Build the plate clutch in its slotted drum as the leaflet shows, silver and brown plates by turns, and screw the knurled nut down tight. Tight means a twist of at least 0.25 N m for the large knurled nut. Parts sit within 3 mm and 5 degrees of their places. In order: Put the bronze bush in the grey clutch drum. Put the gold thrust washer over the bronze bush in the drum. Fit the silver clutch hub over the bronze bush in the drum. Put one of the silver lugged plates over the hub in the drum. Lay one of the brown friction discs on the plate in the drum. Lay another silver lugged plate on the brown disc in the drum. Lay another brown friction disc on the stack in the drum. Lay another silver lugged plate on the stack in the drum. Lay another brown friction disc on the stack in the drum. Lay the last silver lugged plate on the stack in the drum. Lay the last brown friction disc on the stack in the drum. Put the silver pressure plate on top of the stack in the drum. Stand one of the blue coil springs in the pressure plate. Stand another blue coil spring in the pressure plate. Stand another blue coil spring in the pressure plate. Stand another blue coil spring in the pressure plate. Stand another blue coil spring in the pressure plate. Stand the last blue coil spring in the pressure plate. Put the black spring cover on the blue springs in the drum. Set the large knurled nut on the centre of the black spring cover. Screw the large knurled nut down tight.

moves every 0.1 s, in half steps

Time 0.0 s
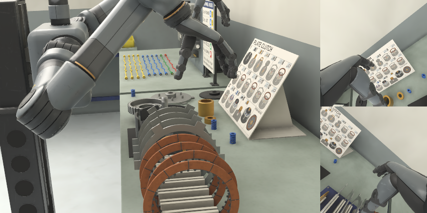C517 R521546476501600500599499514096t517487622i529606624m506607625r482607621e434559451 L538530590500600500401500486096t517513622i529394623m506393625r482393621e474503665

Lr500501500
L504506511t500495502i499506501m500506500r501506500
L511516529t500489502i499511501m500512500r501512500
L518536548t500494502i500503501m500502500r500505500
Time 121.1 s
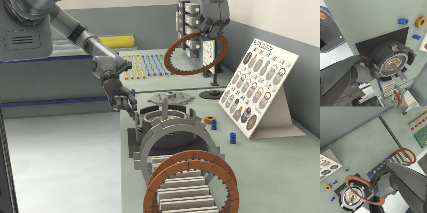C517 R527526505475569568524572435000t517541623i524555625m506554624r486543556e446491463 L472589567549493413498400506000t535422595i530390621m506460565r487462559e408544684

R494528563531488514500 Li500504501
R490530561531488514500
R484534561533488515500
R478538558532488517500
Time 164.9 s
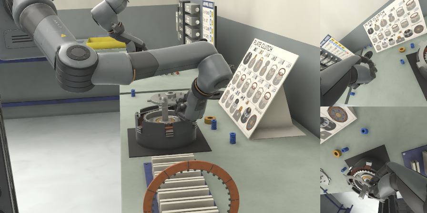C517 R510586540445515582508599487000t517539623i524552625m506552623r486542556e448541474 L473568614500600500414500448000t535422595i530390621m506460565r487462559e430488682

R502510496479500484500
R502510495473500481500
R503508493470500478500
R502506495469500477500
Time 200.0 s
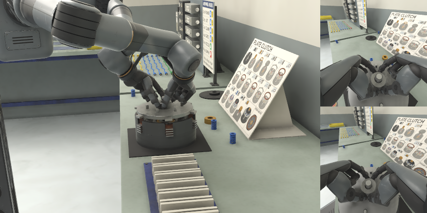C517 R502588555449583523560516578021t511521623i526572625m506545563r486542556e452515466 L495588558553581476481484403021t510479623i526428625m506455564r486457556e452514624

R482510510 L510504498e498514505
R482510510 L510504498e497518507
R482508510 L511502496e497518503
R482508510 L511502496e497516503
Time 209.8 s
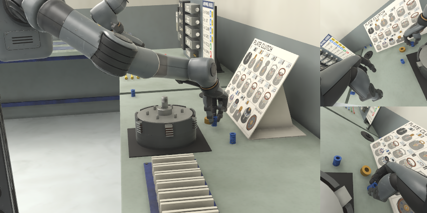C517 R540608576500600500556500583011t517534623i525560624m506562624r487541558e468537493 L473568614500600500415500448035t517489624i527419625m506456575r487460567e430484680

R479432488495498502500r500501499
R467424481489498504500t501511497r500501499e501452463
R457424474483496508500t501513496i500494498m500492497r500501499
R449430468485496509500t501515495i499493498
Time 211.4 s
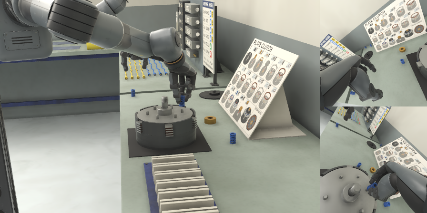C517 R512584557500600500555500583010t517534623i525560624m506562624r486543556e451513465 L473568614500600500415500448035t517489624i527419625m506456575r487460567e430484680

hold
hold
R499504502500500496500
R497506503500500491500
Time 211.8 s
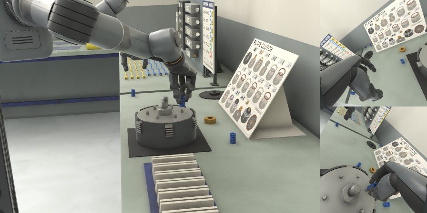C517 R512585557502600500555499583011t517534623i525560624m506562624r486543556e451513465 L473568614500600500415500448035t517489624i527419625m506456575r487460567e430484680

R495508502501500494500
R497508501
R500512500
R502512501
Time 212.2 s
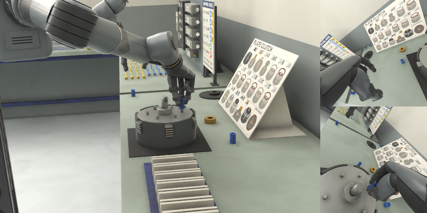C517 R512587558504600500555498583010t517534623i525560624m506562624r486543556e450515464 L473568614500600500415500448035t517489624i527419625m506456575r487460567e430484680

R500510500
R500510500
R500510500
R500510500
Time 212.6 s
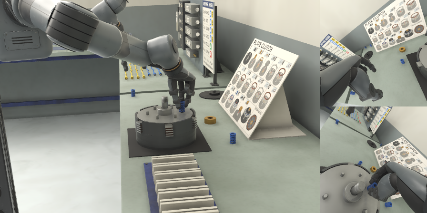C517 R512589558504600500555498583010t517534623i525560624m506562624r486543556e450517465 L473568614500600500415500448035t517489624i527419625m506456575r487460567e430484680

R500510500
R500508500
R498506499
Rt501513496i500495499m500492497
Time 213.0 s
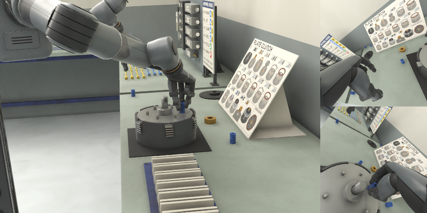C517 R512590558504600500555498583010t517534623i525560624m506561624r486543556e450517465 L473568614500600500415500448035t517489624i527419625m506456575r487460567e430484680

R498504499500502500500t501515495i500494498m500491496
R500500500500500500500t501516494i500493498m500490495
Rm500490496
hold
hold
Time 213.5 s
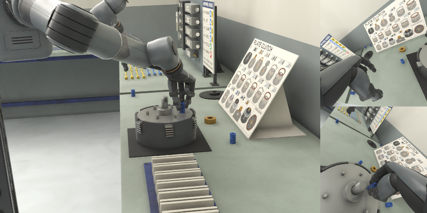C517 R512590558504600500555497583010t517534623i525559624m506561624r486543556e450517465 L473568614500600500415500448035t517489624i527419625m506456575r487460567e430484680

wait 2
Rt500508498i500497499m500495498
Rt500501500i500499500m500499500
Rt500499500i500501500m500501500
Rt500499500i500502500m500502500
Rt500499500i500502500m500502500
Rt500498500i500503500m500502500
Rt500491500i501509500m500507500r500499504
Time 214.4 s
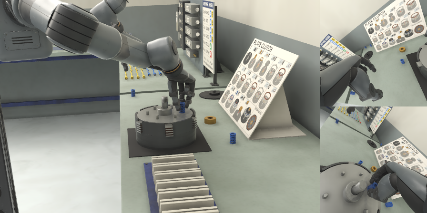C517 R512590558504600500555498583017t517530623i525563624m506565625r486542556e450517465 L473568614500600500415500448035t517489624i527419625m506456575r487460567e430484680

Rt500492500i501508500m500506500r500499505
Rr500500506
Rr500499505
R500484500r500499505 L505488504
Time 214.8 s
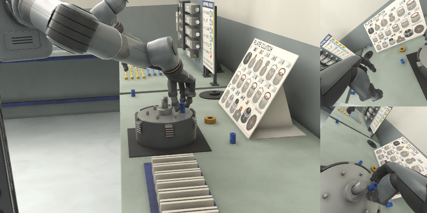C517 R512590558504600500555498583030t517524623i526570624m506571625r487541563e450517465 L473568614500600500415500448035t517489624i527419625m506456575r487460567e430484680

R500454500 L513466510497500501500
R496442518 L516442514496500500500
R492452551501500498500 L511424509
R492476580500498496500 L500436500
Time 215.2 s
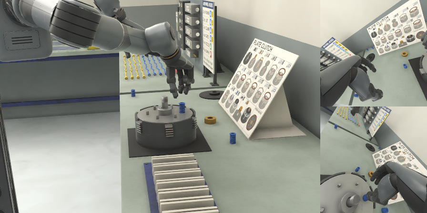C517 R511580565505600501555497583031t517523623i526571624m506571625r487541566e452515465 L475554616500600498415499448035t517489624i527419625m506456575r487460567e425478684

R493502598 L487470490503500499500
R497524604 L484498486504500500500
R503540600502500501500
R508556589501500503500 L498502499
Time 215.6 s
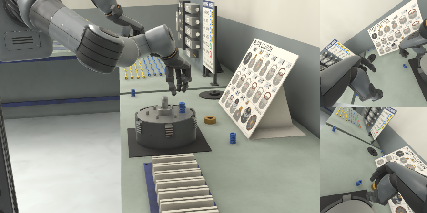C517 R511584584505600501554497584031t517523623i526571624m506571625r487541566e462532480 L473553614501600500415500448035t517489624i527419625m506456575r487460567e425476682

R514576572499502506500 L497500501
R514580552499504508500
R508572530
R503550512501502503500
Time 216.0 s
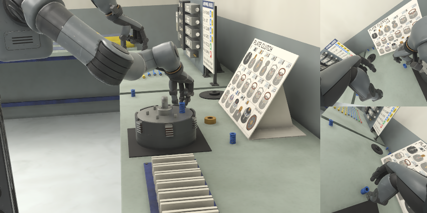C517 R513600597500600499556500583031t517523623i526571624m506571625r487541566e465543494 L473553615500600499415500448035t517489624i527419625m506456575r487460567e425476682

R499524502
hold
hold
R500500500
hold
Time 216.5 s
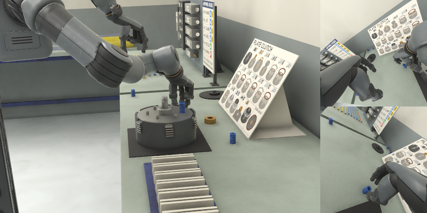C517 R513603597499600500556500583031t517523623i526571624m506571625r487541566e464544494 L473553614500600499415500448035t517489624i527419625m506456575r487460567e425476682

hold
hold
R500516500e501500503
R502530501501498498500
R502532501
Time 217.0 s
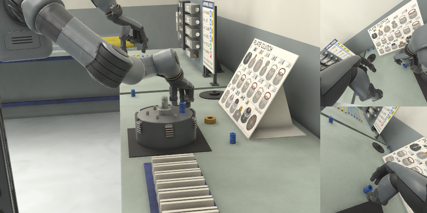C517 R513607597500600500556500583031t517523623i526571624m506571625r487541566e464545495 L473553614500600499415500448035t517489624i527419625m506456575r487460567e425476682

R500526500
R500522500
R500520500
R500512500
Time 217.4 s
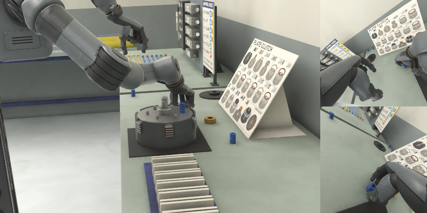C517 R513611597500600500556500583031t517523623i526571624m506571625r487541566e463547496 L473553614500600499415500448035t517489624i527419625m506456575r487460567e425476682

hold
hold
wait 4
Rt500504500i500496500m500495500
hold
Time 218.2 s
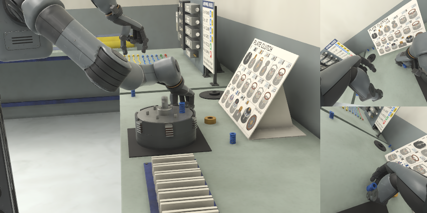C517 R513612597500600500556500583026t517525623i525569624m506568625r487541566e463547496 L473553614500600499415500448035t517489624i527419625m506456575r487460567e425476682

Rt500504500i500496500m500495500
Rt500504500i500496500m500495500
Ri500496500m500495500
Rt500503500i500496500m500494500
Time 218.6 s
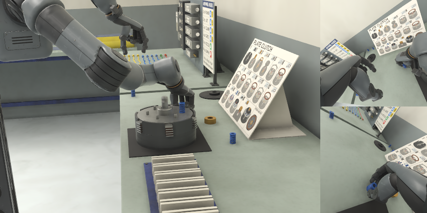C517 R513612597500600500556500583016t517529623i525564624m506562625r487541566e463547496 L473553614500600499415500448035t517489624i527419625m506456575r487460567e425476682

Rt500504500i500496500m500494500
Ri500496500m500494499
Rt500499500i500496500m500499499
R498502499t500504499i500499500m500497499
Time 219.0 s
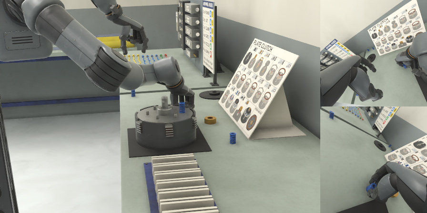C517 R513612597500600500556500583013t517529624i525560625m506558625r487541566e463547496 L473553614500600499415500448035t517489624i527419625m506456575r487460567e425476682

Rt501512497i500497499m500495498r500500498
Rt502517495i500495498m500492497r500500497
R500500500
Rt501515495i499493497m500491496r500500497
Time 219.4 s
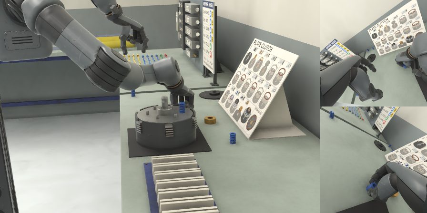C517 R513612597500600500556500583010t517533623i525561625m506558625r487541563e463547496 L473553614500600499415500448035t517489624i527419625m506456575r487460567e425476682

Rr500500497
hold
Rt501512497i500494499m500493497r500500497
R500486500
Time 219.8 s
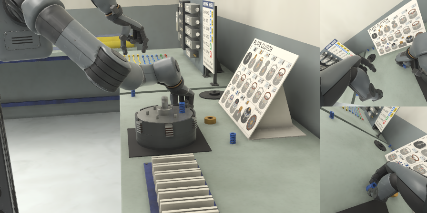C517 R513612597500600500556500583010t517532623i525561625m506558625r487541560e463547496 L473553614500600499415500448035t517489624i527419625m506456575r487460567e425476682

R500462500500502500500r500501497
R499438497501512498500t500512496
R496422489503524499500
R491420476503532499500t500513496i500493498m500492497r500501499
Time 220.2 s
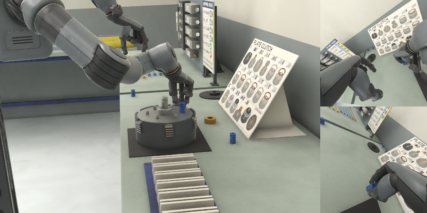C517 R513598595501600502566498575010t517532623i525560625m506558625r487542557e463545493 L473553614500600499415500448035t517489624i527419625m506456575r487460567e425476682

R489428466503536499500t501515495i499492497m500491496
R487438455502538501500t501517495
R484446447501538503500t502518494m500490495e482486463
R480456436499538502500i499492497e480482458
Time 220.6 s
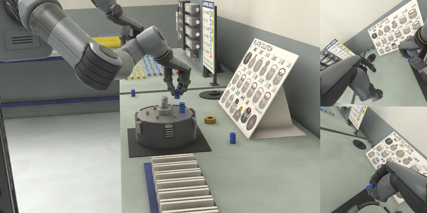C517 R509585585501600503584497554009t517533623i525560625m506557625r486543557e459543485 L473553614500600499415500448035t517489624i527419625m506456575r487460567e425476682

R475468425497538503500
R473486424494532504500
R476508437495522502500
R484518458497512501500
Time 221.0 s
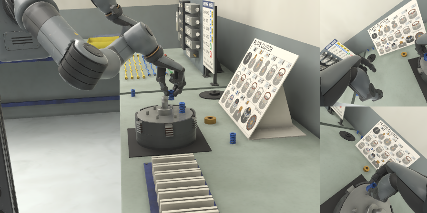C517 R504584570500600501593500536009t517533623i525560624m506557625r486543557e452540476 L473553614500600499415500448035t517489624i527419625m506456575r487460567e425476682

R495512482499506502500t501515495i499493497m500492496
Rt501512496i500494498m500493497
R499500502497500501500
hold
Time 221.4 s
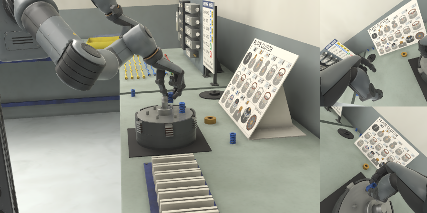C517 R504584569500600500594500534010t517532623i525560624m506557625r486543557e450540475 L473553614500600499415500448035t517489624i527419625m506456575r487460567e425476682

hold
R500500500
hold
hold
R500500500
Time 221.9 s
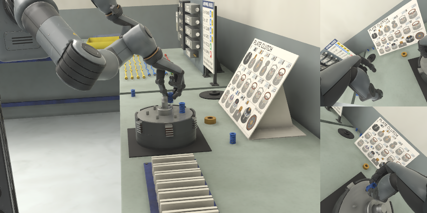C517 R504584569500600500594501534010t517532623i525560624m506558625r486543557e451540475 L473553614500600499415500448035t517489624i527419625m506456575r487460567e425476682

R501502498498500495500
R501506498498500490500
R500508500499500493500
R500510500
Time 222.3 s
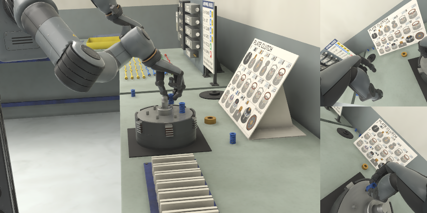C517 R504586569504600498594497534010t517532623i525560624m506557625r486543557e450541475 L473553614500600499415500448035t517489624i527419625m506456575r487460567e425476682

R500510500
R500510500
R500510500
R500510500
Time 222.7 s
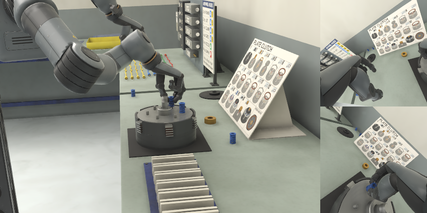C517 R504588569504600498594497534010t517532623i525560624m506557625r486543557e449542475 L473553614500600499415500448035t517489624i527419625m506456575r487460567e425476682

R500510500
R500510500
R500510500
R500508500
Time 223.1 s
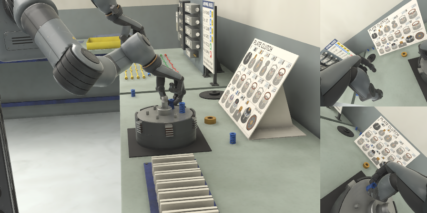C517 R504590569504600498594497534010t517532623i525560624m506557625r486543557e449543475 L473553614500600499415500448035t517489624i527419625m506456575r487460567e425476682

R500506500
Rt500513496
R498504499500500500500t501515496i499493498m500492497
R500500500t501517494i499491497m500490495
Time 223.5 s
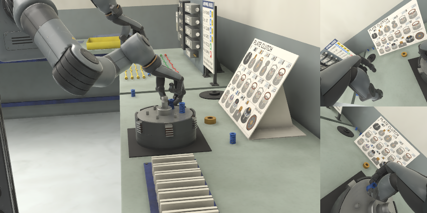C517 R504590569505600499594496534010t517533623i525560624m506558625r486543557e449543475 L473553614500600499415500448035t517489624i527419625m506456575r487460567e425476682

hold
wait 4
Rt500509498i500495499m500495498
Rt500501500i500499500m500499500
Rt500499500i500501500m500501500
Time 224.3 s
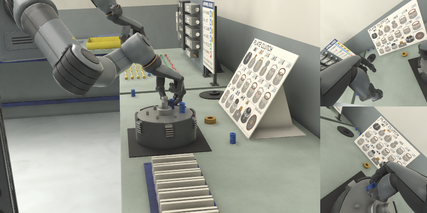C517 R504590569504600499594496534011t517531623i525561625m506558625r486543557e449543475 L473553614500600499415500448035t517489624i527419625m506456575r487460567e425476682

Rt500499500i500502500m500501500
Rt500499500i500502500m500502500
Rt500498500i500503500m500503500
Rt500492500i501508500m500512499r500499503
Rt500492500r500499505
